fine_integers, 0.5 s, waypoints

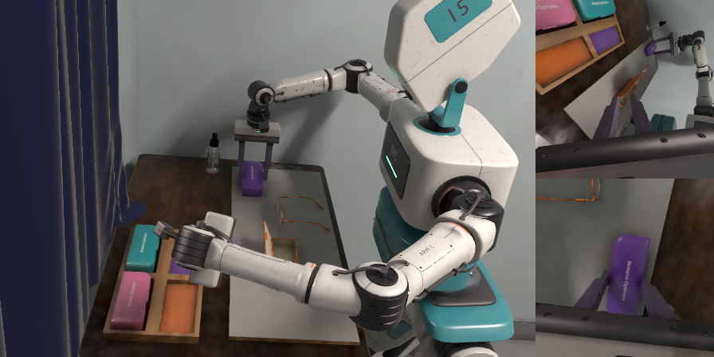R 414 -454 42, 0 0 -100, 100 -1 0, 64. L 489 157 193, -28 -77 -57, -20 -54 82, 24. Base. Camera 541 1197 940, -9 -87 -48, -99 5 10
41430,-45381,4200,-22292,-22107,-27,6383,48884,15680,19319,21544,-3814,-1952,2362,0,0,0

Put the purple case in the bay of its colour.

44213,-39462,7252,-22295,-22113,-42,5389,48882,15685,19316,21543,-3815,-1952,2361,-18,6,0
